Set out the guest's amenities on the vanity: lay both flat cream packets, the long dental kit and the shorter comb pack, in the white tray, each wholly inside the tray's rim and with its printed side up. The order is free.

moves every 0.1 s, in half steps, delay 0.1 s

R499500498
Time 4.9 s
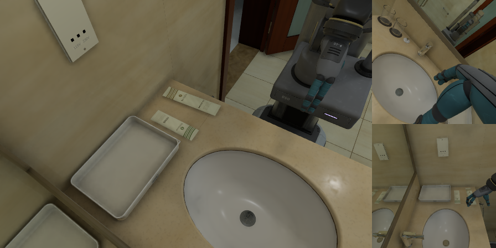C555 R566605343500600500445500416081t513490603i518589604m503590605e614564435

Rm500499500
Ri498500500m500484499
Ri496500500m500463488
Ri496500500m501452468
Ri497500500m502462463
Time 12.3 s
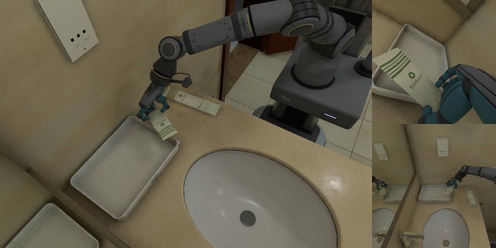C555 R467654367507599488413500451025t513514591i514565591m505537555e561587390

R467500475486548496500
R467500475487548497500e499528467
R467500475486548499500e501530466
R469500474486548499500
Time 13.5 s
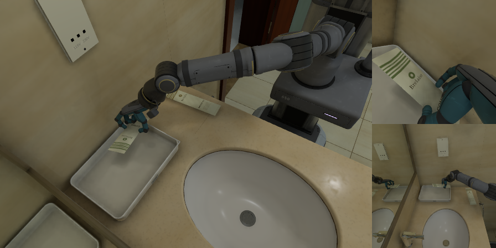C555 R451654354488593465405500532025t513514591i514565591m505538553e560604376

R471500474488546507500
R481502482489534506500
hold
hold
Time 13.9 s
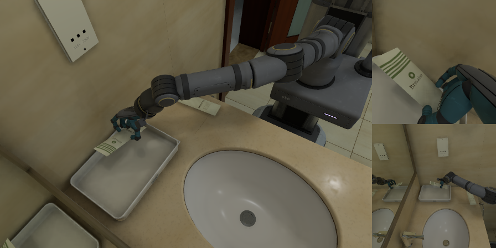C555 R447654350477590463416500554025t513514591i514565591m505538553e557614376

hold
hold
R500526500
R500552500
R500576500
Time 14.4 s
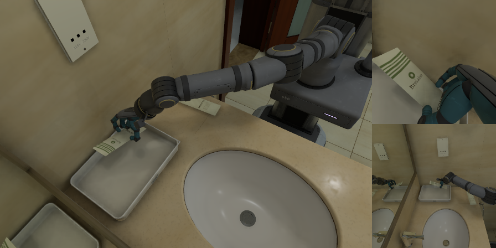C555 R446654350476590463416500554025t513514591i514565591m505538553e557614376

R500578500
R500572500
R500558500
R500542500
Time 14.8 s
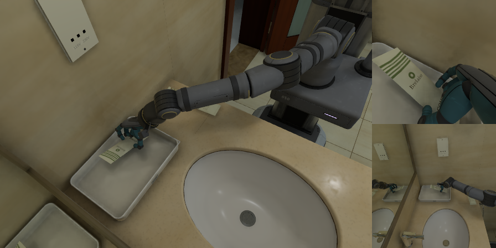C555 R446668350476590463416500554025t513514591i514565591m505538553e556620375

R500528500i500494499
Rt501503500i500497500m500500502
Rt501497502i500502502m500500505
R500502500t500493503i499507503m500499509
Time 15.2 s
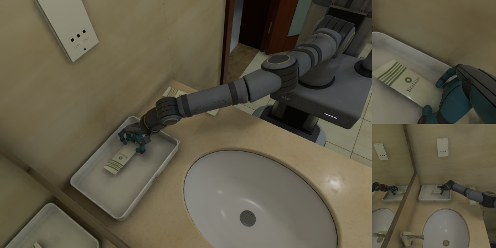C555 R446673350476590463416500554025t513514591i513565592m505538553e556622375

Rt500492503m500499507
Ri499506501
Ri500503500m500500502
hold
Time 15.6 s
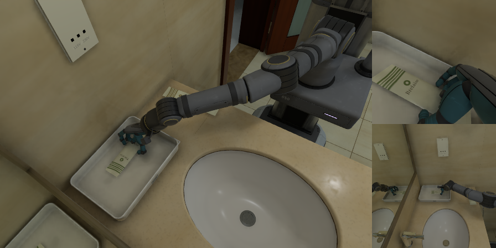C555 R446673350476590463416500554034t513507594i512571594m505537561e556622375

Ri501500500
hold
Rt500499499i500499500
hold
Rt499499499
R500486500t499502500i500497499
R500460500t499502499i500499499
R506436511502496499500e512464493
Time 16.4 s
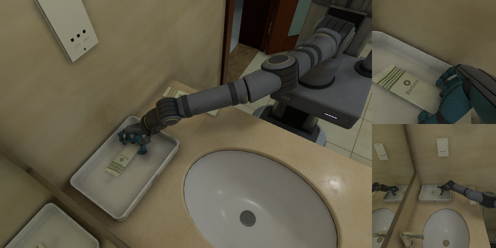C555 R446672349476590463416500554035t513506593i513571594m505537562e556621375

R523424528506484498500
R536434545507472497500
R545454549509462495500
R545474549511458494500
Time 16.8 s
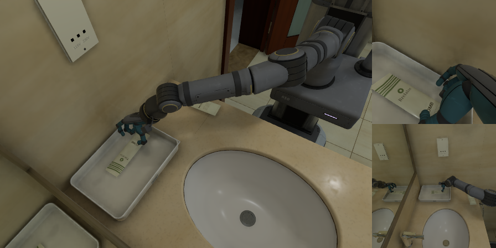C555 R450661354481591463411500546034t513508592i513571593m505537562e561608373

R542486546512456493500
R542492546513454494500
R541496547513452497500
R541498544513452497500e502442544
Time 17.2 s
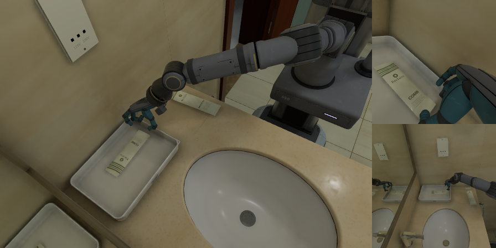C555 R457659362492594466403500523034t513508592i513571593m505537562e563595379

R539498545513452497500e502452544
R541498544513454500500
R541498544513454500500
R541498544511454501500
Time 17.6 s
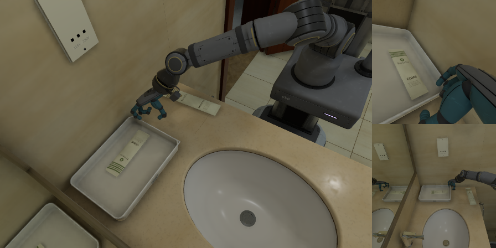C555 R463659369500596471400500499034t513508592i513571593m505537562e563589384

R541500544514452501500
R541502544513452503500
R541504544513454503500
R541508544511454504500
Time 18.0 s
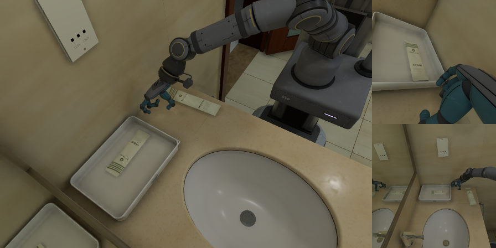C555 R471659377506598480405499470034t513508592i513571593m505537562e564582393

R541510544511454504500
R541510544511454504500
R541510544512454506500
R542512543511454507500
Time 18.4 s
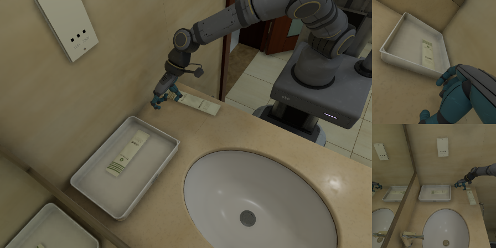C555 R478660385507599488415500447034t513508592i513571593m505537562e564579399

R542512543509454508500
R544512544509454508500
R542510543509454508500e501494517
R541510544509454508500
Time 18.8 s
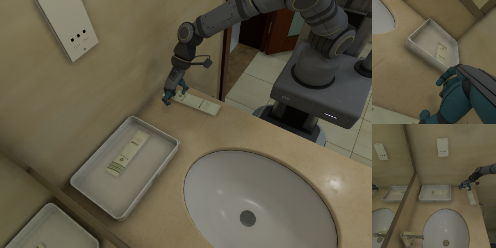C555 R485662393505600495432499426034t513508592i513571593m505537562e565577403

R538514541508456509500
R531512532505466506500
R519508518
R509504508501492502500
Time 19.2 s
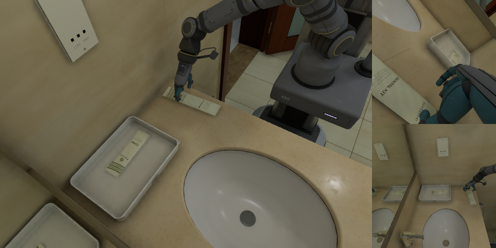C555 R490664399500600500451500413034t513508592i513571593m505537562e564577405

R501500502
hold
hold
hold
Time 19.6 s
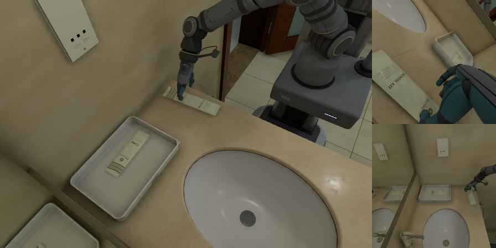C555 R491665400500600500453500412034t513508592i513571593m505537562e564577405

R500522500
R500544500
R500556500
R500552500
R500538500
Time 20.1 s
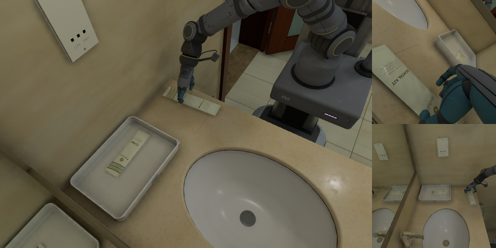C555 R491670400500600500453500412034t513508592i513571593m505537562e562579405

R500526500
R500514500
hold
Rt501499501
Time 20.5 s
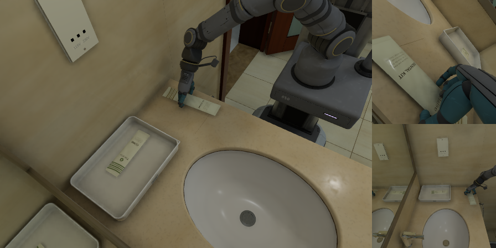C555 R491675400499600500453500412034t513508592i513571593m505537562e560581405

hold
Ri500500501
Rt502499501
Rt501506499i501494499
R500504500t501512498i501489498
R502502499i501488498
Rt500502500i500501500
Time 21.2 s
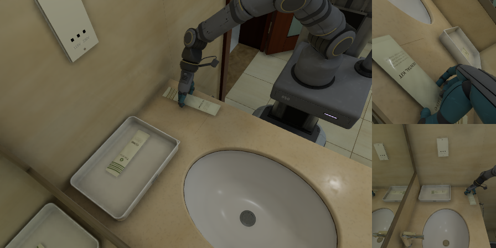C555 R491675400500600500453500412029t513511591i513568592m505537562e560581405

Ri500499500m500500498
Rt500503500i501497499m500500497
hold
Rt501507498i501493498m500500497
R500496500m500500497
R500480500
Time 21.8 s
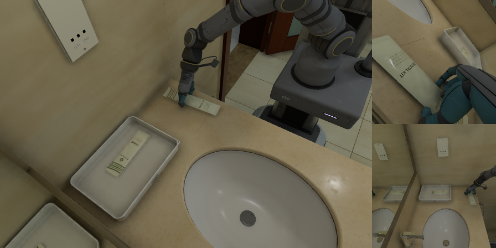C555 R491675400500600500453500412027t513512591i513567591m505537559e560581405

R497458497500502500500t500505499m500500497
R489440483497512497500t500503500i500496500
R479428465498526494500t500504500m500500498
R471434449495538491500t500505499i500495499
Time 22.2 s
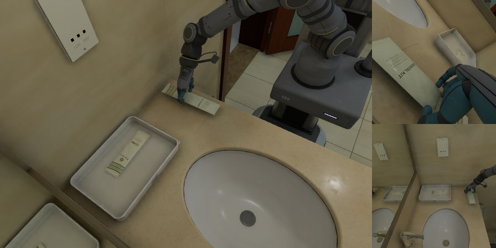C555 R490667398501600499448500415024t513514591i513565591m505537555e564578405

R467446440494546492500i501495499m500501498
R462460438494548492500
R463466435492550493500
R463470435492548493500t501506499i501494499m500500499
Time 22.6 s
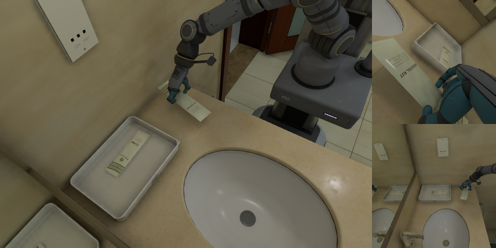C555 R485660389505600496430500429024t513514591i514564591m505538554e567576402

R463474435489550493500
R463476435491548495500e509512457
R463480435489550496500e508516452
R464482434489550496500
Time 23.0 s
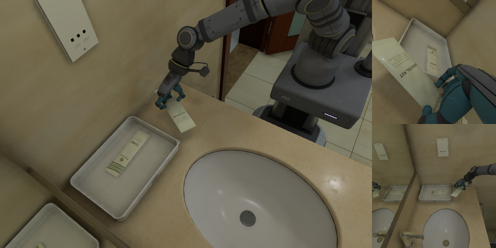C555 R479655378507599489413500451024t513514591i514564592m505538553e568577396

R466486435489550496500
R466488435489550496500
R464490436489550499500
R464494436489550499500
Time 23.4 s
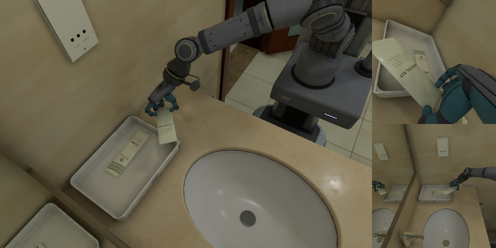C555 R474653367505598481403501477024t513514591i514564592m505538553e570581388

R466496435488548502500
R466498435488550502500
R466498435488550502500
R466500435488550502500
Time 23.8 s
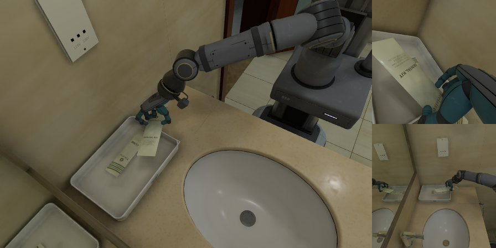C555 R467652355498596474400500509024t513514591i514564592m505538553e570591376

R466500435488550504500
R467500434488550504500
R467500434488550504500
R466500435489548506500
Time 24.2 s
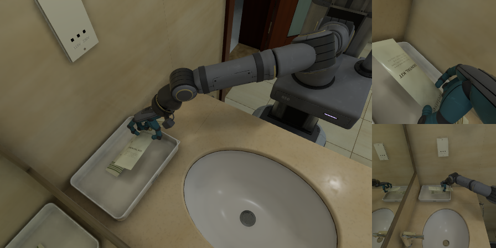C555 R462652346490595470405500533024t513514591i514564592m505538553e569600370

R469500440489544506500
R479502458494532505500
hold
hold
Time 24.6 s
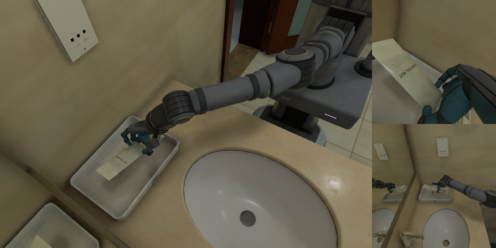C555 R457652336480593469416500554024t513514591i514564592m505538553e561614371

hold
hold
R500528500
R500556500
R500580500
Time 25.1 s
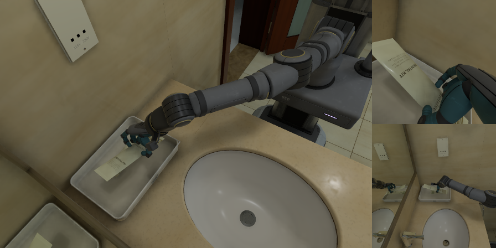C555 R457654336480593469416500555024t513514591i514564592m505538553e561615371

R500584500
R500576500
R501564502
R501544502
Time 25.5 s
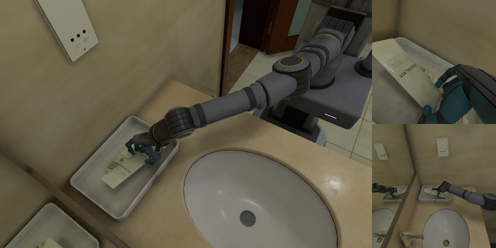C555 R457666336480593469416500554024t513514591i514564592m505538553e562620369

R501530502
Rt501503500i500497500m500500502
Rt500497502i499503502m500499506
Rt500493503i499508503m500500507
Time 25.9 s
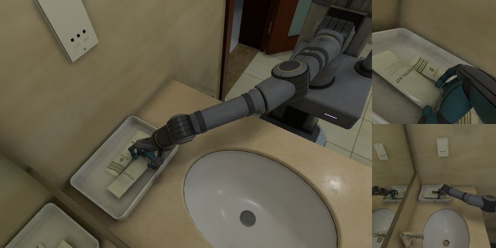C555 R457672336480593469416500554024t512514591i514564592m505538553e562622369

Rt500492502i499508502m500500505
Ri499508501m500500505
Rt500497500i500504500
Ri500501500
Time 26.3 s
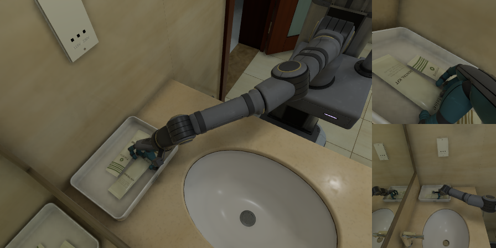C555 R457673336480593469416500554036t512506594i512573595m505537561e562622369

Ri500499500
hold
Ri500499500
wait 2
R501470502
R505438506t500498503i500503503e517472492
R519408521t500494508i500508510
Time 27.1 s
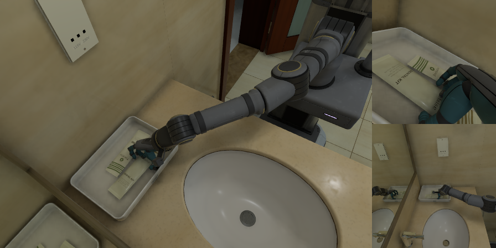C555 R457672336480593469416500554036t512506594i512573595m505537563e562622369

R539396538t500491510i500509510
R556396553t501492508
R569402563t502496504
R575414570t500500501
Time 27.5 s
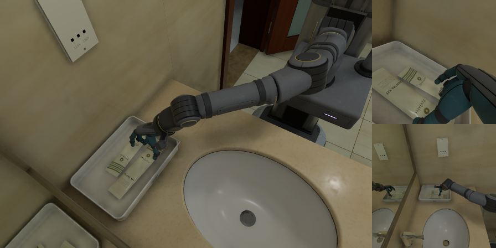C555 R463654342479593469416500554051t513496604i512583605m505537563e574606364

R582424575t499500500
R582442575t499499500
R575458570
R552476551e552458510
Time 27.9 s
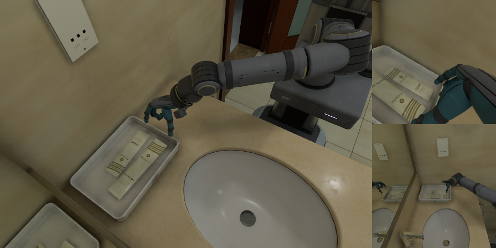C555 R474643353479593469416500554050t512497605i512582605m505537563e585595364

Re528482503
hold
R501500502
hold
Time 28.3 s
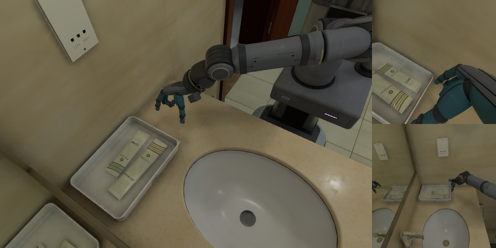C555 R481640359480593469416500554051t513496605i512582605m505537563e592589366

hold
hold
hold
hold
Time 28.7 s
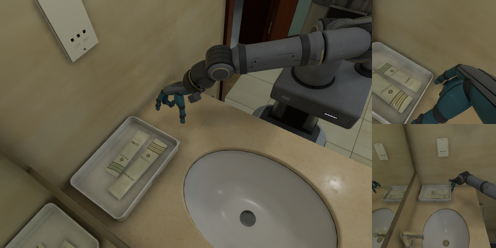C555 R481640359480593469416500554051t513496605i512582605m505537563e592589366

hold
hold
hold
hold
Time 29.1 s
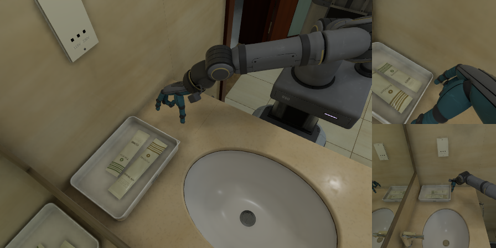C555 R481640359480593469416500554051t513496605i512582605m505537563e592589366

done
